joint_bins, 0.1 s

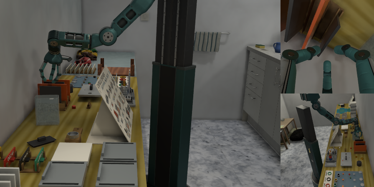R joints 40 37 57 -41 -88 -80, 442 -403 177, 14 -15 -98, 73 69 0, 34, tips 0 -25 152, 22 13 153, -22 13 153. Torso joints 836. Base. Camera 1470 1143 620, -72 -63 -27, -66 75 3

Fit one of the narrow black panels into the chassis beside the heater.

128 129 120 128 133 133 59 128 128 128 128 128 128 128 128 128 128 128 128 128
